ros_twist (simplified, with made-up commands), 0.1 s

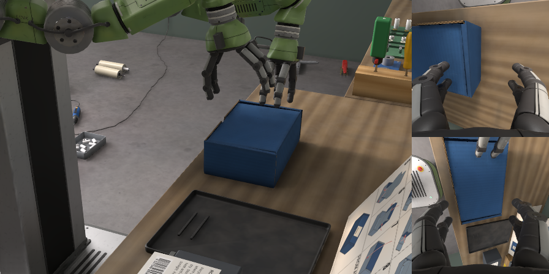R 474 9 929, 28 -1 -96, 96 -1 28, 116, tips 18 -66 147, 18 66 147, -18 66 147, -18 -66 148. L 516 182 840, 0 -30 -95, 1 95 -30, 115, tips 19 66 147, 18 -65 147, -18 -66 147, -18 66 147. Base. Camera 835 -1090 1409, -33 82 -46, 93 38 1

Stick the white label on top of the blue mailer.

right_twist: {linear: {x: 0.086, y: -0.204, z: -0.074}, angular: {x: 0.00, y: 0.30, z: 0.00}}
right_gripper: {position: 0.100}
right_thumb: {thumb_x: 0.000, thumb_y: 0.016, thumb_z: 0.000}
right_index: {index_x: 0.000, index_y: -0.041, index_z: 0.000}
right_middle: {middle_x: 0.000, middle_y: -0.045, middle_z: 0.001}
right_ring: {ring_x: 0.000, ring_y: 0.041, ring_z: 0.001}
left_twist: {linear: {x: 0.124, y: -0.074, z: 0.090}, angular: {x: 0.60, y: -0.12, z: -0.02}}
left_gripper: {position: 0.099}
left_thumb: {thumb_x: 0.000, thumb_y: -0.021, thumb_z: 0.000}
left_index: {index_x: 0.000, index_y: 0.047, index_z: 0.005}
left_middle: {middle_x: 0.000, middle_y: 0.042, middle_z: 0.000}
left_ring: {ring_x: 0.000, ring_y: -0.043, ring_z: 0.000}
cmd_vel: {linear: {x: 0.000, y: 0.000}, angular: {z: 0.00}}
